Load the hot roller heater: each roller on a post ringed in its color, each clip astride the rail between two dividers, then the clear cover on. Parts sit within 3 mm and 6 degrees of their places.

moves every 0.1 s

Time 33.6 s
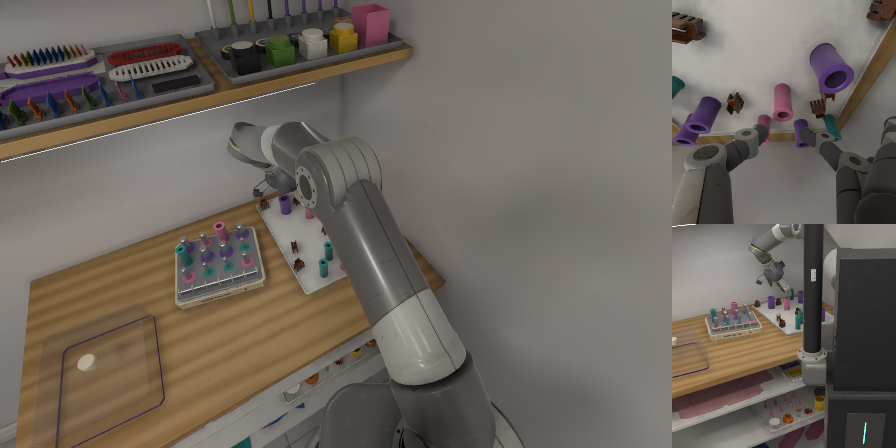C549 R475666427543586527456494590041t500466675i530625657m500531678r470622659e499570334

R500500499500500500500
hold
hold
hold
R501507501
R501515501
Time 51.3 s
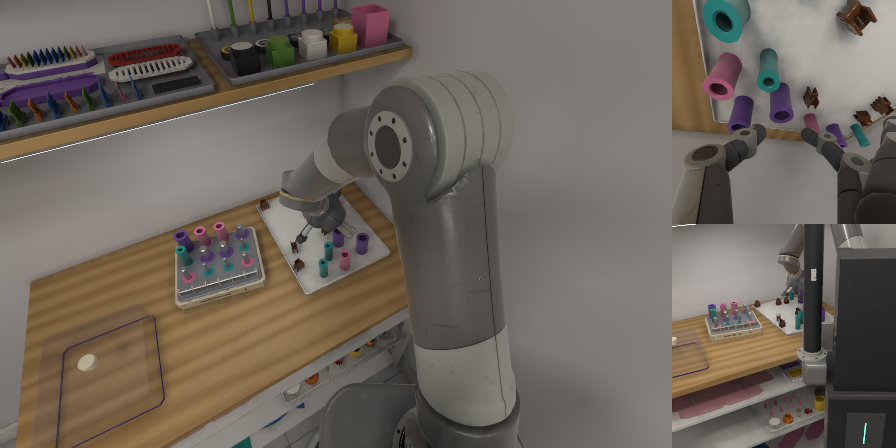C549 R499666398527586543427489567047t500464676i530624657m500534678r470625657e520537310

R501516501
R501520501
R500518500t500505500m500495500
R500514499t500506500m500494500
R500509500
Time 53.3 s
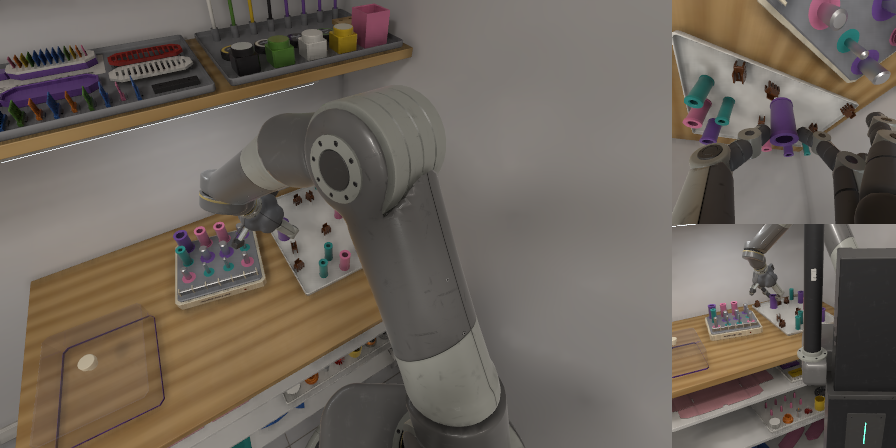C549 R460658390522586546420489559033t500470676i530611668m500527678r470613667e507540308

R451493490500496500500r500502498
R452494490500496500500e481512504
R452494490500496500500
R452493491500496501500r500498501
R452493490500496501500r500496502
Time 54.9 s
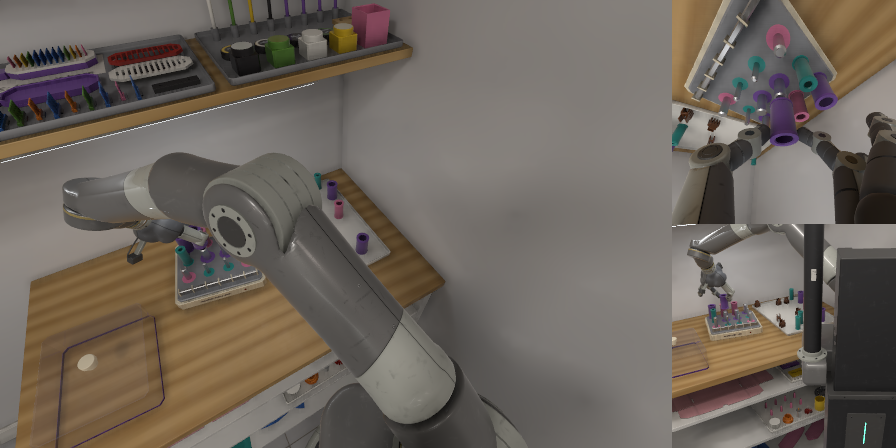C549 R404653379515586549412489546033t500470676i530611668m500527678r470610668e479559308

R500509500
R500511500
R501510500
R501510500
R500512500
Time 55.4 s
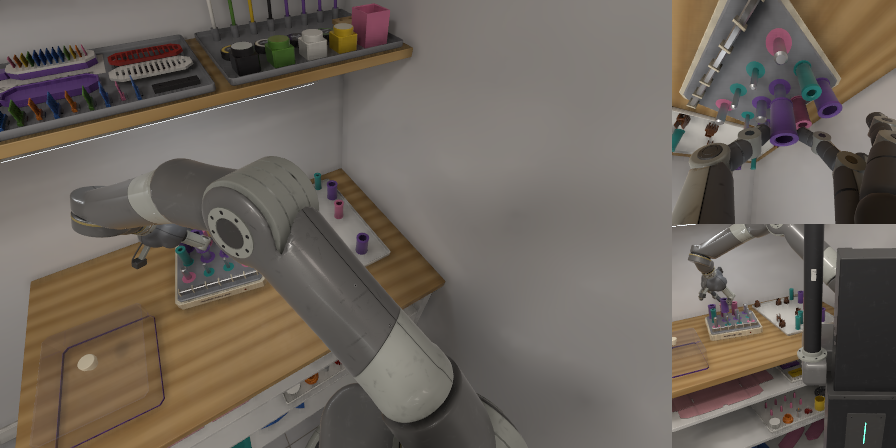C549 R404657379515586549412489546033t500470676i530611668m500527678r470610668e478561309

R500517499
R500521499
R500519500
R500514500e498508506
R500507500
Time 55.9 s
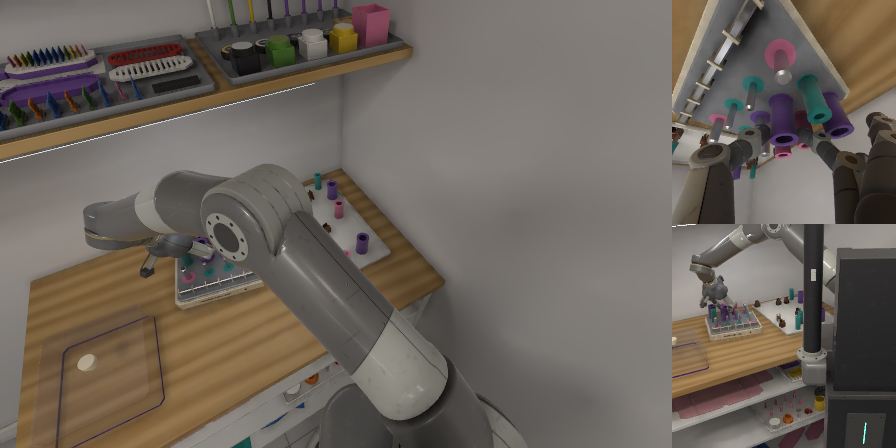C549 R404667378515586549412489546033t500470676i530611668m500527678r470610668e476565311

hold
hold
hold
Rt500502499m500497499
R500500500t500499500m500499500
Rt500498500m500502500
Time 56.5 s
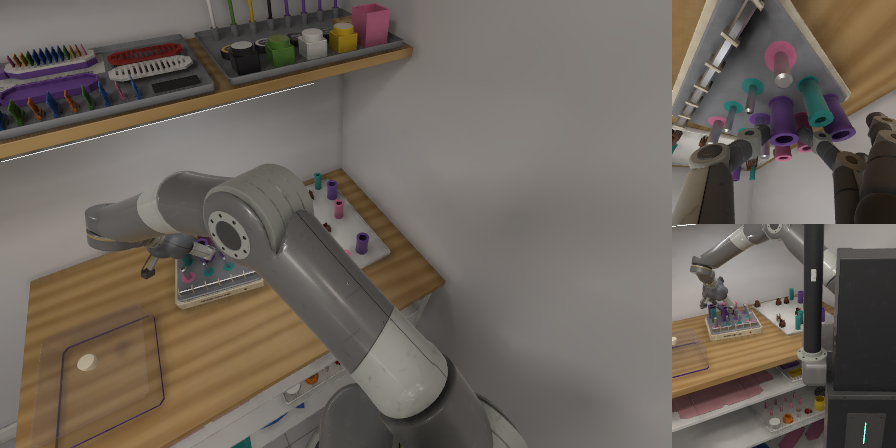C549 R404668379515586549412489546035t500469676i530611668m500527679r470610668e476565312

Rt500497500m500503500
Rt500496500m500504500
Rt500496500i500504497m500505500r500504497
Rt500498500i500509494m500503500r500509494
Ri500510492r500509494
Ri500508493r500508494
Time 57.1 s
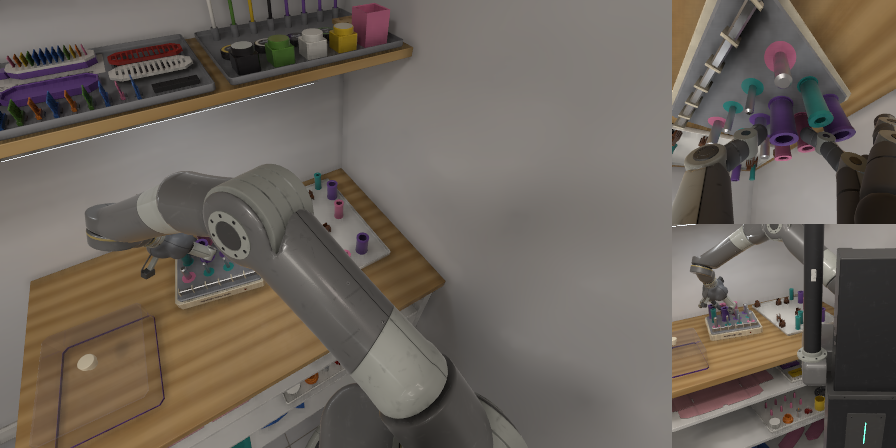C549 R404668379515586549412489546044t500465676i530618663m500533679r470616664e476565312

Ri500504496r500506495
R502494501i500505496r500505496
R504484502
R512475509t500499500m500501500
R524473519i500504496
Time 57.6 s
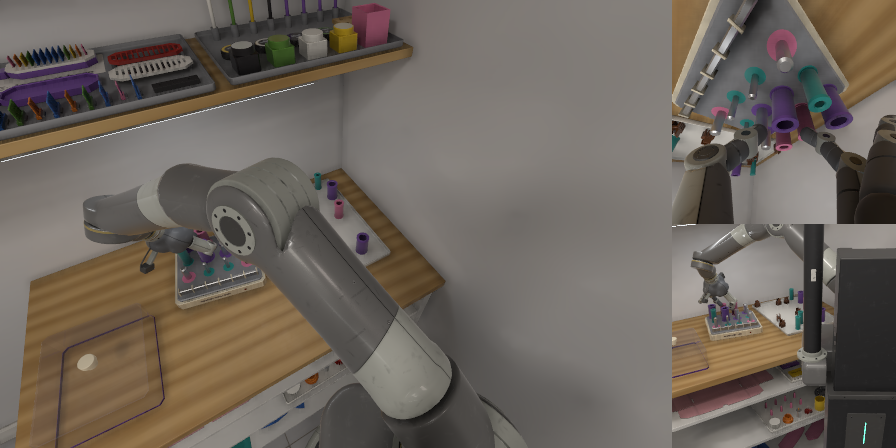C549 R406662381515586549412489546044t500465676i530622659m500533679r470624657e479561311

R535480527499500499500
R541490531499499499500
R542497533i500504496
R543499533
R543500533499499499500
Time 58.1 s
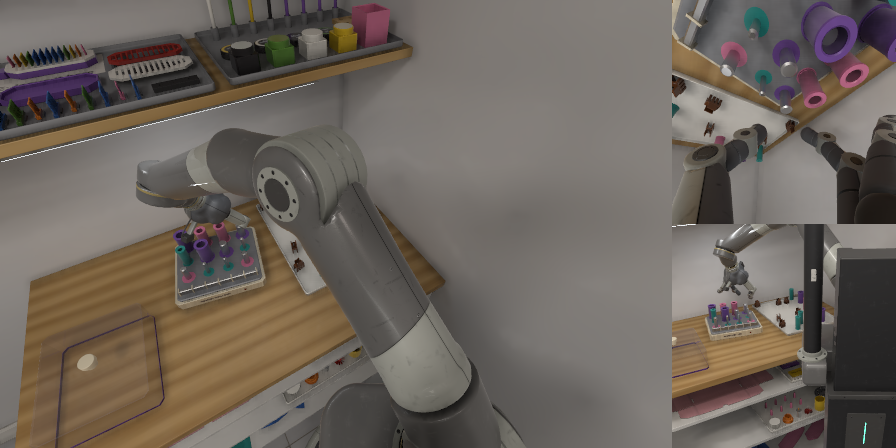C549 R428656397515586549411490545046t500464676i530621660m500533679r470624657e493554316

R543499533
R543500534
R543500533
R542500533500499499500e524499513
R542499533
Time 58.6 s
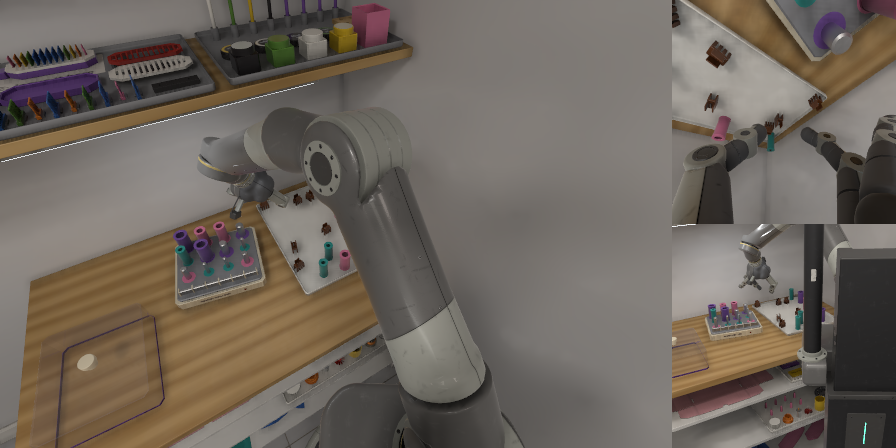C549 R449656414515586548411492544046t500464676i530621660m500533679r470624657e505552322

R543500533
R542500533500499500500
R542500533
R543500533500499499500
R543501533
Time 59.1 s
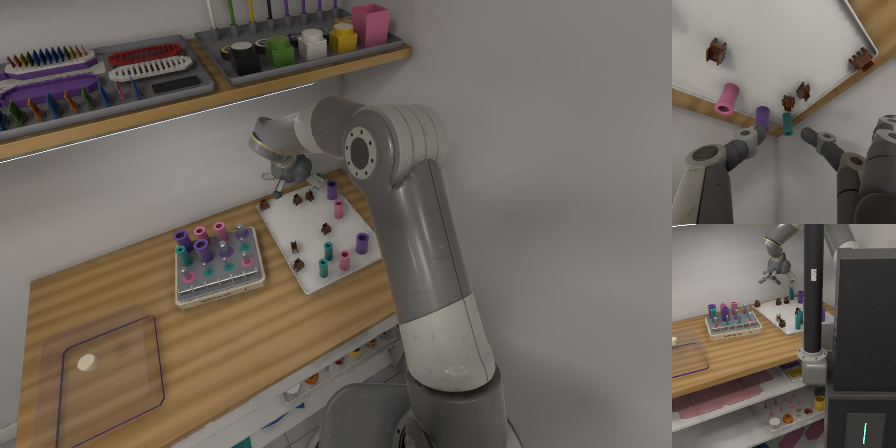C549 R475657434516586548409493542046t500464676i530621660m500533679r470624657e517554329

R543502533
R540506530500500500500
R534513526500499500500
R523518519500499500500
R512519510
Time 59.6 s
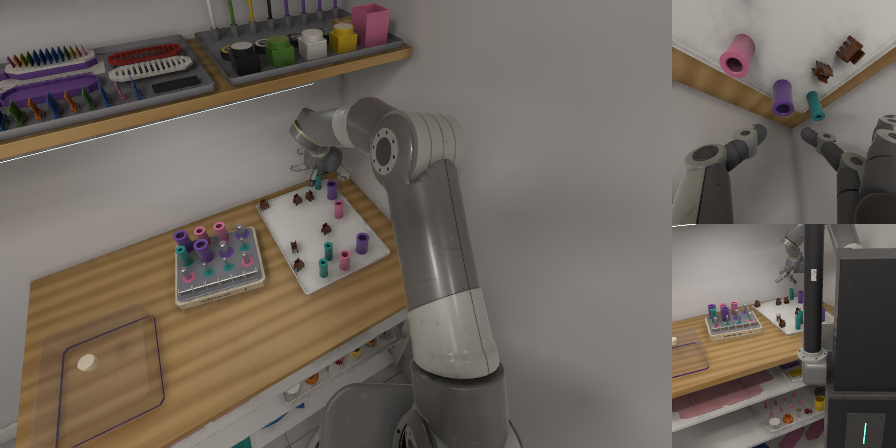C549 R495662449515587547409494541046t500464676i530621660m500533679r470624657e525561337

R504513503
R501505500
hold
hold
R498509500
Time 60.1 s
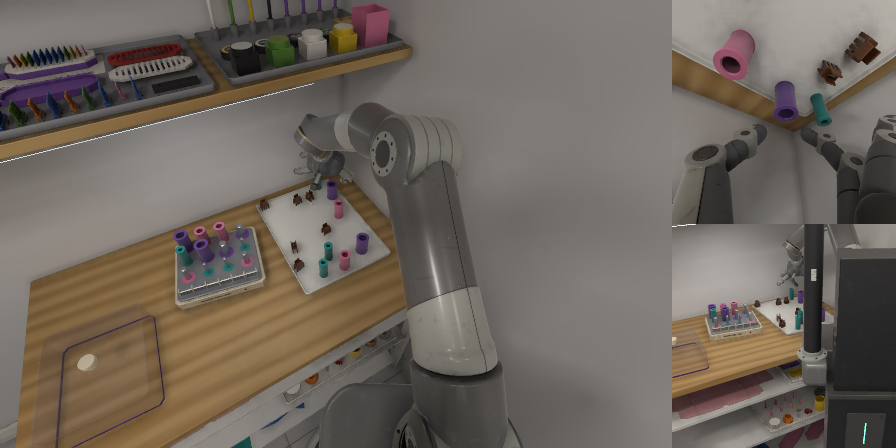C549 R496666450515586548409494541046t500464676i530621660m500533679r470624657e525563338

R497517500
R498520501
R499518500t500505500i500503497m500494500
R500514499t500506500
R500509500m500494500
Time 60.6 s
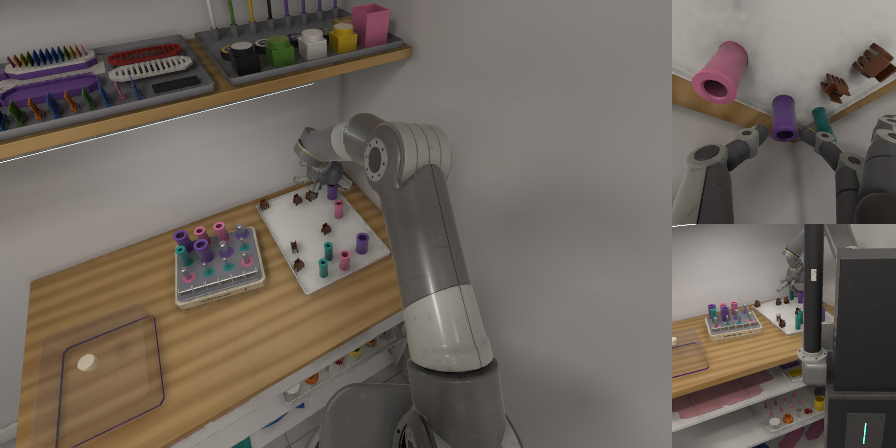C549 R495675450516587548409494541039t500467676i530621660m500530679r470624657e523567341

R500504500t500506500m500493500
Rt500502500m500494500
R500501500t500503499m500495498r500499501
R500500500i500501499m500494498r500494505
R499491499i500499501m500495498r500493506e504497499
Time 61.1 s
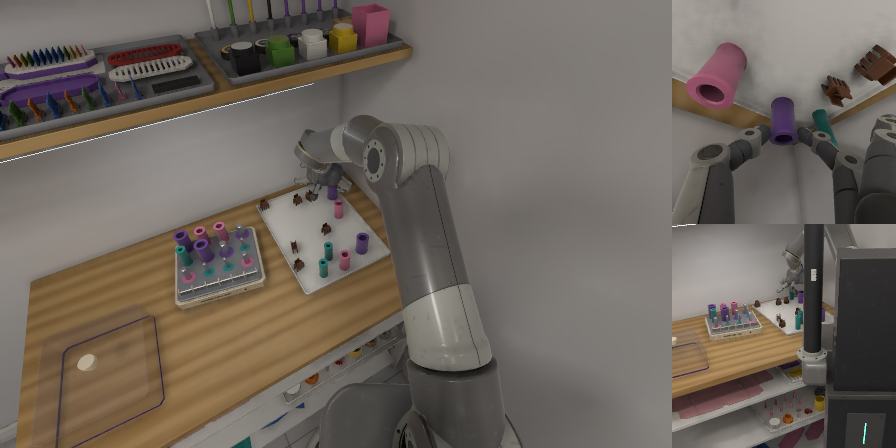C549 R495676450516587548409494541033t500470676i530619662m500526679r470621660e523567341

R495480496i500498501r500493506
R486471489500501500500i500499501r500494505
R474469482500502500500
R466475476500503499500i500496503r500499501
R463482473499503499500i500498501
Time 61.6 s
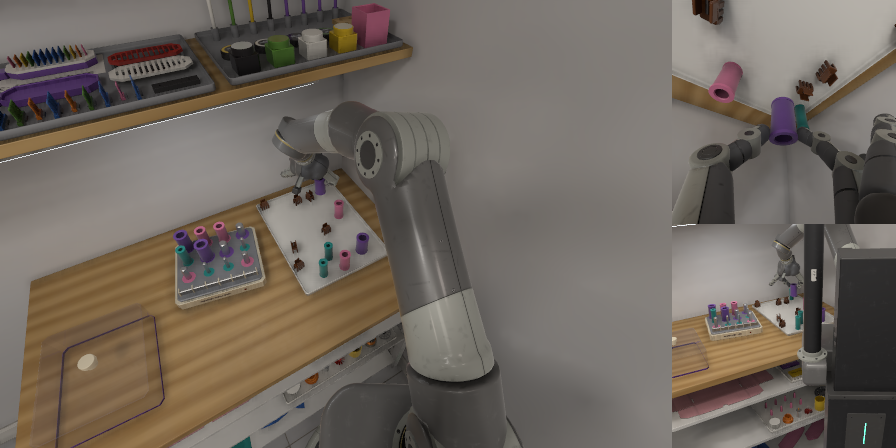C549 R484663443517586548410494543033t500470676i530617664m500526678r470615665e520559335

R461487472499503500500
R460490472500503500500i500498501r500501499
R460492471500503500500i500495503
R459492471500503500500
R460492472500503500500
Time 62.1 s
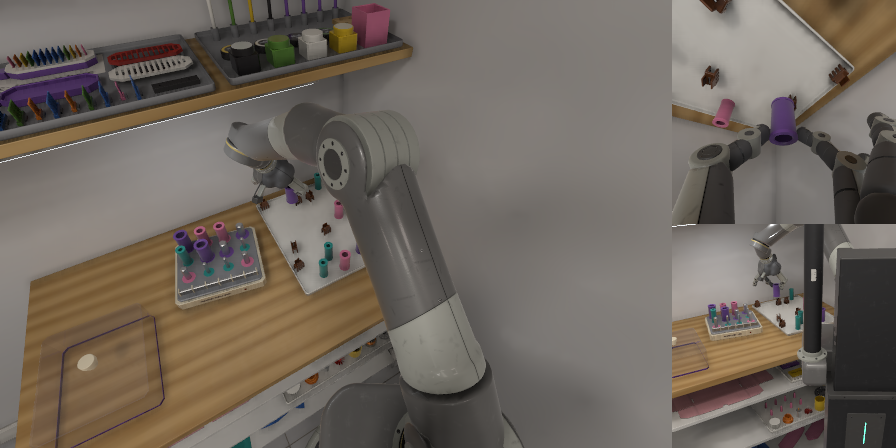C549 R460656425519586547413493549033t500470676i530611667m500526678r470613666e508555327

R460493472499503500500
R460493471499503499500e480503492
R460493471500503499500
R460493471500503500500
R460494471500502500500
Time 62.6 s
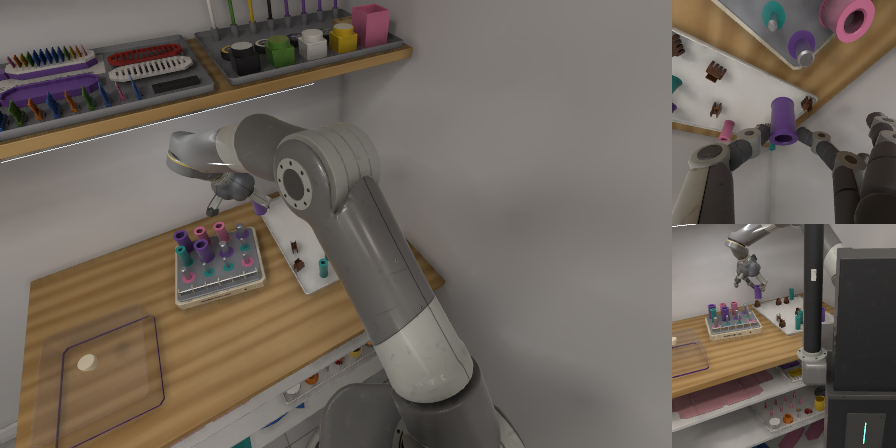C549 R438653409522586545416494554033t500470676i530611667m500526678r470613667e496557321

R464495475500502500500
R470497478500502500500
R479500484500502500500
R486501490
R493501496
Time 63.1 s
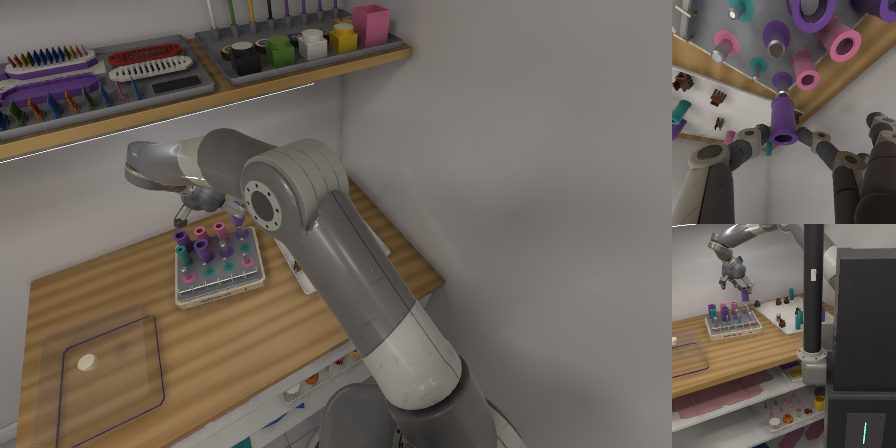C549 R425652400524586545417494556033t500470676i530611667m500526678r470613667e486560317

hold
hold
R501505500
R500510500
R500511500
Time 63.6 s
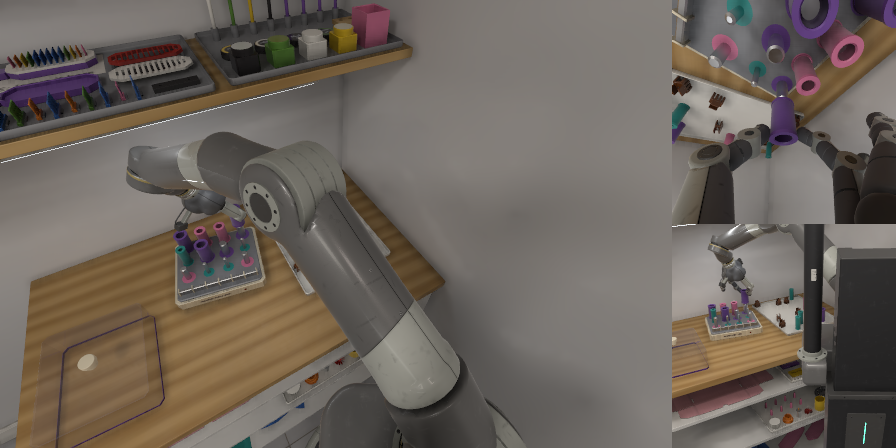C549 R425655400524586544417494556033t500470676i530611667m500526678r470613667e486561318

R500509500
R500510500
R500512500
R500518500
R500521500
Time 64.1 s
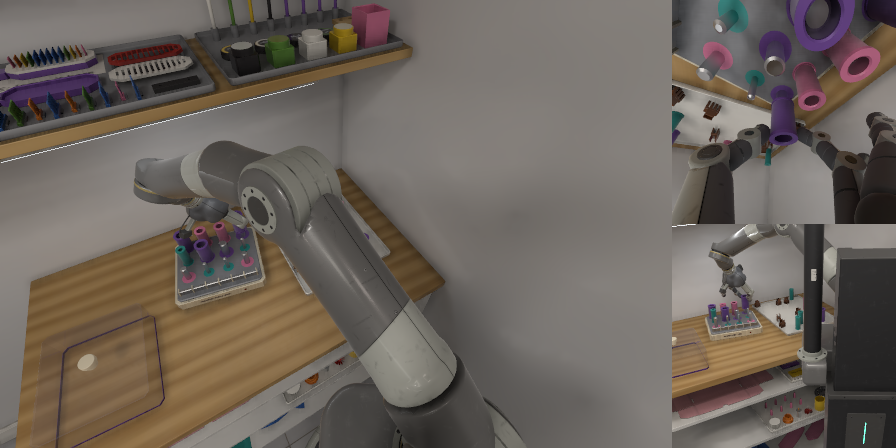C549 R425662400524586544417494556033t500470676i530611667m500526678r470613667e484564319

R500519500
R500514499
R501508499
R501502500
hold
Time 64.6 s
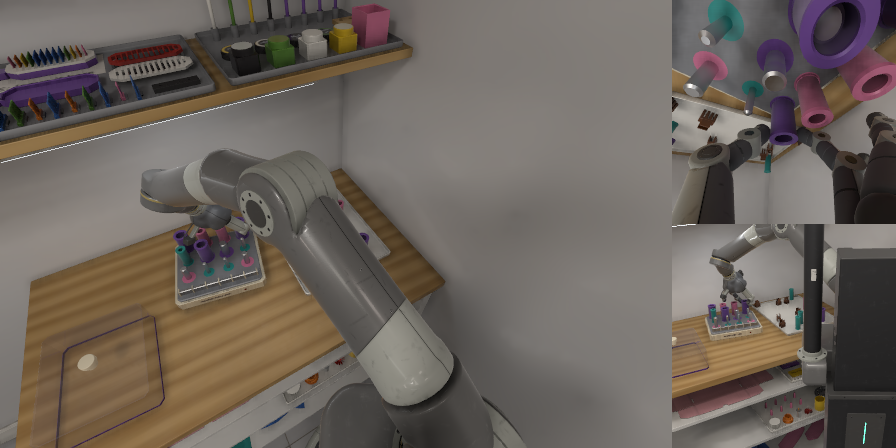C549 R425668400524586545417494556033t500470676i530611667m500526678r470613667e483566320

hold
Rm500497499r500503498
Rt500501500m500499500r500501499
R500500500t500499500m500501500r500499500
Rt500497500m500502500r500499501
Rt500496500m500503500
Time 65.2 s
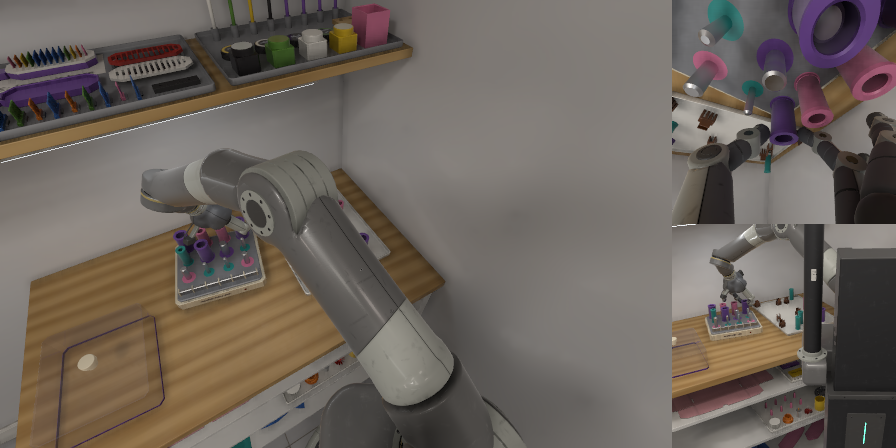C549 R425668400524586544417494556037t500468676i530611667m500528679r470613666e483566320

Rt500495500m500504500
Rt500498500i500507495m500504500r500505496
Ri500510493r500508493
Ri500510493r500508493
Ri500507494r500507494
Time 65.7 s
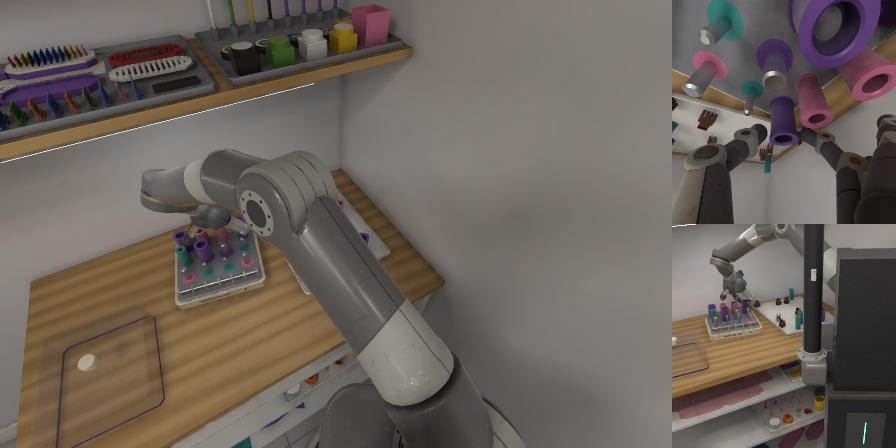C549 R425668400524586544417494556044t500465676i530620661m500532679r470620661e483566320

Ri500504496m500500499
Ri500503497
R500499500r500501499
R500490500
R503481500500501500500t500499499m500502500
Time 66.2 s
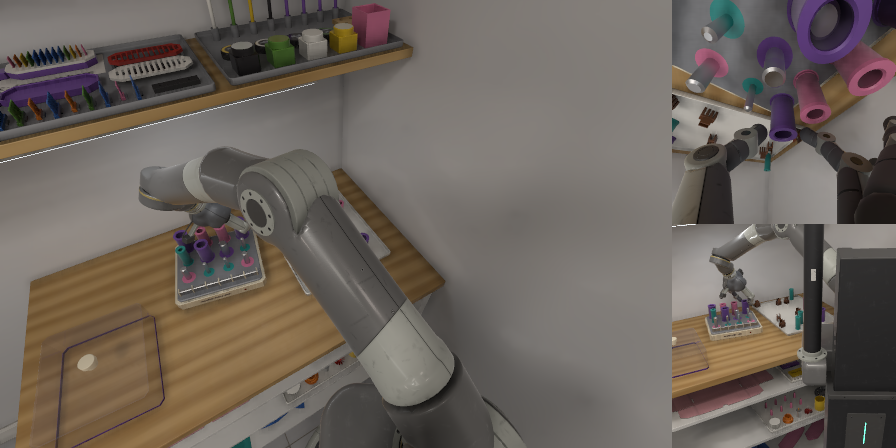C549 R425665400524586545417494556044t500465676i530624657m500532678r470624657e484566320

R518478498500502500500
R534483497499504500500t500499500
R544490497499505501500t500499500e529475498
R548497496498505501500e531476499
R549500495498505501500e528478496
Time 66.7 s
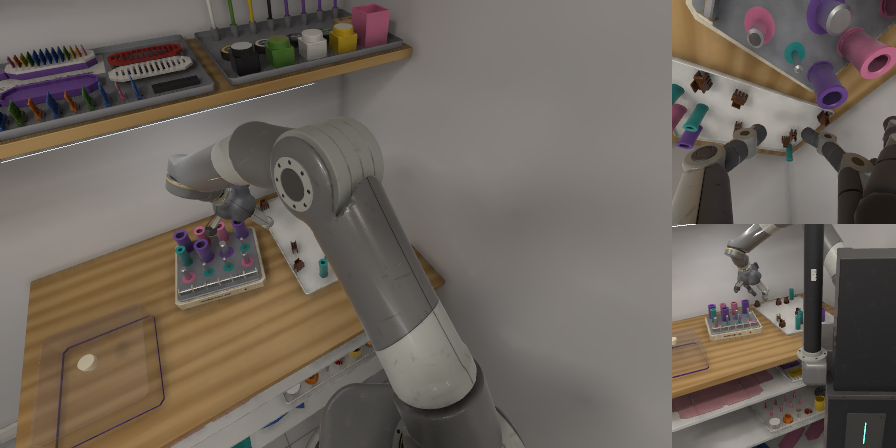C549 R446659398526587541422493562046t500464676i530624657m500534678r470625657e496553318

R549499495499506501500e526480494
R549499495499506500500
R549499496498506500500
R549500496498506501500
R550500496499505501500
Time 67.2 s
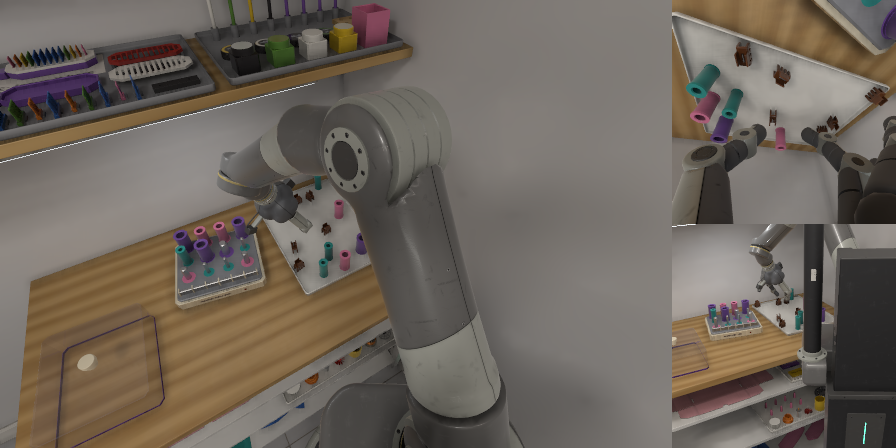C549 R470659396528588537428493569047t500464676i530624657m500534678r470625657e510542313

R550500495499505500500
R549499496498506500500
R549500496498506501500
R550500496499506501500
R549500495499506501500
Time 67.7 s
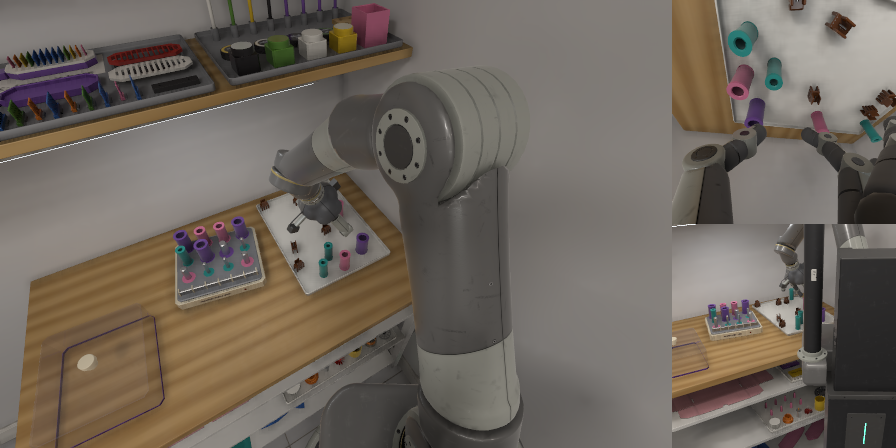C549 R498659393530590533436493577047t500464676i530624657m500534678r470625657e522535308

R547500495499505501500
R541505496499504501500
R533511497499504500500
R518515499
R505514500
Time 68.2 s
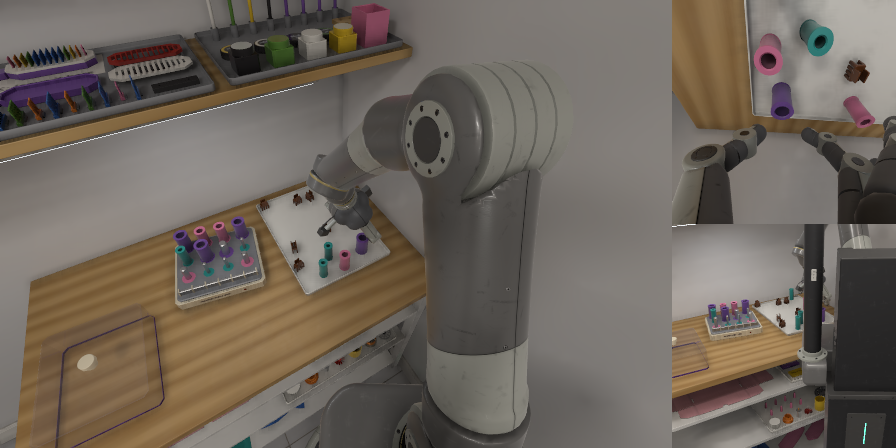C549 R518664391531590529442494581047t500464676i530624657m500534678r470625657e528534306

R501508500
hold
R500500499
hold
R500500500
hold
R500501500
